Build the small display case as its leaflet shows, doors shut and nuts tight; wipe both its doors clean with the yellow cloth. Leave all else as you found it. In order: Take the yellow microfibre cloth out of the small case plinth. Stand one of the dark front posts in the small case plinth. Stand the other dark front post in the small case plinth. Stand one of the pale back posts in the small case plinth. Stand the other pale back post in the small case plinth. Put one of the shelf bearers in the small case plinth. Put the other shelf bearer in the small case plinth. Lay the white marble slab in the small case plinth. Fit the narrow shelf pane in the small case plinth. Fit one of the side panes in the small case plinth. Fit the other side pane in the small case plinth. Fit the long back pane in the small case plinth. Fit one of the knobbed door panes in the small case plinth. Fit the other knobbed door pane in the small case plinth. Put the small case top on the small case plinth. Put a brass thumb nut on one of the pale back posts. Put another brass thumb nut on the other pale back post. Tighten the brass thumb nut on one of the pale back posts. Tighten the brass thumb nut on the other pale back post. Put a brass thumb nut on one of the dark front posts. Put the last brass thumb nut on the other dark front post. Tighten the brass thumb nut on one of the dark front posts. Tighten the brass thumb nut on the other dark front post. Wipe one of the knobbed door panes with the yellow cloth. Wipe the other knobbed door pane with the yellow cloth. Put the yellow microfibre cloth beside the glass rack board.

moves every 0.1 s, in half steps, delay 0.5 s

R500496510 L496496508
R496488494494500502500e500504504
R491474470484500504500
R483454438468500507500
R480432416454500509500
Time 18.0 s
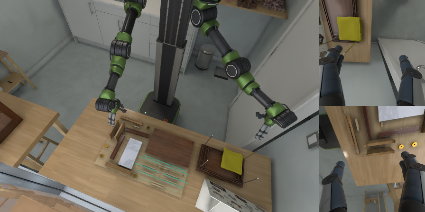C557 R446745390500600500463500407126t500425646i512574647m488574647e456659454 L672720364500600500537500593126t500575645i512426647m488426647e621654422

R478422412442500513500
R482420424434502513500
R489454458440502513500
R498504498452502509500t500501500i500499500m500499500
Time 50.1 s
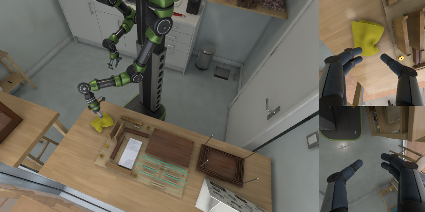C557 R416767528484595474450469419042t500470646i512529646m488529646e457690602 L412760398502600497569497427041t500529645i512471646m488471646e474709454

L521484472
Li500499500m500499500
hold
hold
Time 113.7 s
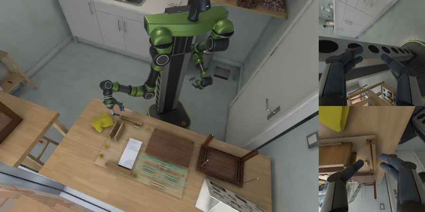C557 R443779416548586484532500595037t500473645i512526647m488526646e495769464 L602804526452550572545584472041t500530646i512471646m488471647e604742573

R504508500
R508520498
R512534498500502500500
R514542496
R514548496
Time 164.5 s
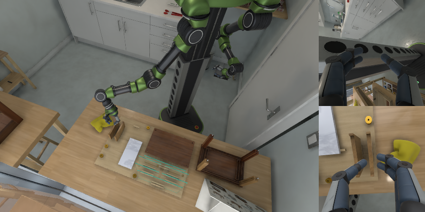C557 R435767388492597475406500533022t500480645i512519647m488519647e503703437 L640751513451550571546584472041t500530646i512471646m488471647e642690561

R502508498
R502518496
R502534494
R502544492
R500550492
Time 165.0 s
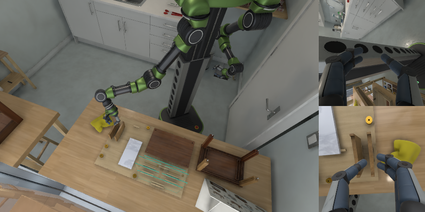C557 R435767387492597475406500533022t500480645i512519647m488519647e503703437 L640751513451550571545584472041t500530646i512471646m488471647e642690561

R500550492
R500544492
R502536494
R502522496
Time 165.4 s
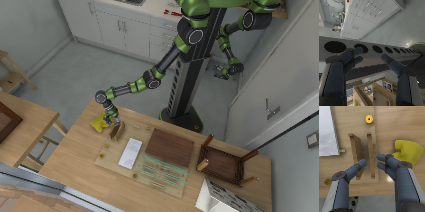C557 R435770387492597475406500533022t500480645i512519647m488519647e503702437 L640751513451550571545584472041t500530646i512471646m488471647e642690561

hold
R502502500
Rt500504500i500496500m500495500
Rt500505500i500495500m500494500
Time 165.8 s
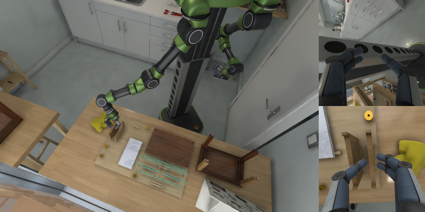C557 R435779385492597476406500533022t500480645i512519647m488519647e500700435 L640751513451550571546584472041t500530646i512471646m488471647e642690561

Rt500505500i500495500m500494500
Rt500505500i500495500m500494500
Rt500505500i500495500m500494500
Rt500501500i500495500m500499500
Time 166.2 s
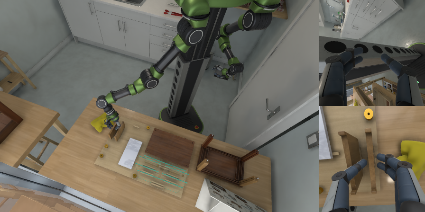C557 R435781385492597475406500533022t500480645i512519647m488519647e499699435 L640751513451550571545584472041t500530646i512471646m488471647e642690561

Rt500502499i500499499m500497499
Rt500512494i500492496m500490495
Rt500523488i500484492m500482491
Rt500528484i500479490m500477489
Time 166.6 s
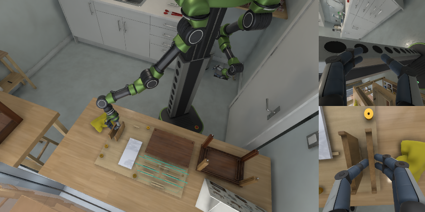C557 R435781385492597475406500533010t500486646i512513647m488513647e499699435 L640751513451550571546584472041t500530646i512471646m488471647e642690561

Rm500477489
Rt500526486i500479490
hold
hold
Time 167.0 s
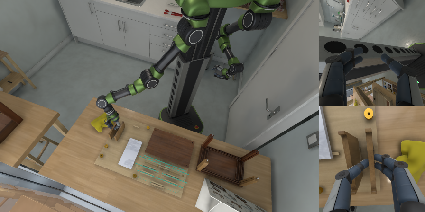C557 R435781385492597476406500533007t500487645i512512646m488511647e499699435 L640751513451550571546584472041t500530646i512471646m488471647e642690561

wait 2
R502490500502502506500
R502478500504502510500
R504454500
R504430498502502506500
R502416488502502504500
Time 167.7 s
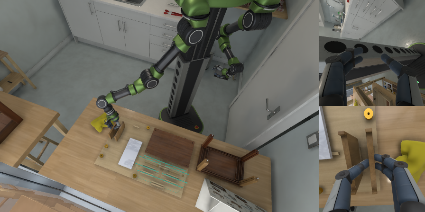C557 R435781385492597476406500533006t500488644i512511646m488511647e499699435 L640751513451550571546584472041t500530646i512471646m488471647e642690561

R501412476502500504500
R501410454504500506500
R509410432506498508500
R530410409508500508500
